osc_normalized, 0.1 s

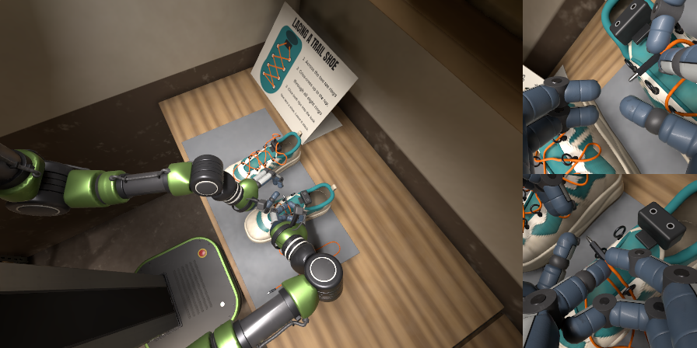R 517 3 136, 42 64 -64, 80 -60 -8, 0, tips 0 -7 146, 12 5 145, -12 -21 97. L 524 64 140, 89 -7 -46, -40 -59 -70, 15, tips 0 16 129, 12 -15 130, -12 -15 131. Base. Camera 361 -136 800, 19 37 -91, 89 -45 0

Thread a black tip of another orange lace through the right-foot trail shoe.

[0.006, -0.001, 0.004, -0.067, -0.051, -0.020, 1.00, 0.000, 0.000, 0.000, 0.000, 0.000, 0.000, 0.000, 0.000, 0.000, 0.027, 0.009, -0.007, -0.055, 0.076, -0.033, 0.77, 0.000, 0.000, 0.000, 0.000, 0.000, 0.000, 0.000, 0.000, 0.000, 0.000, 0.000, 0.000]
